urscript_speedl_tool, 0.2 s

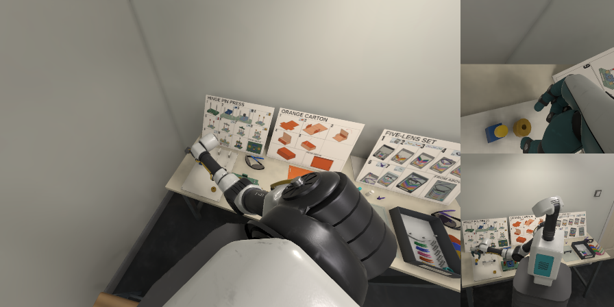R -156 716 577, 1 100 0, -44 0 90, 26, tips 15 19 124, 15 75 125, 6 44 74, -10 40 66, -22 39 60. Base. Head -41 51. Camera 763, 0 78 63, 100 0 0

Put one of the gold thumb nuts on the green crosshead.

speedl(in_tool([-0.004, 0.004, 0.068, -0.01, 0.02, 0.04]), a=5)
rq_move(187)
set_thumb([0.000, 0.000, 0.000])
set_index([0.000, 0.000, 0.000])
set_middle([0.000, 0.000, 0.000])
set_ring([0.000, 0.000, 0.000])
set_little([0.000, 0.000, 0.000])
set_base([0.000, 0.000, 0.00])
set_head([0.00, 0.00])
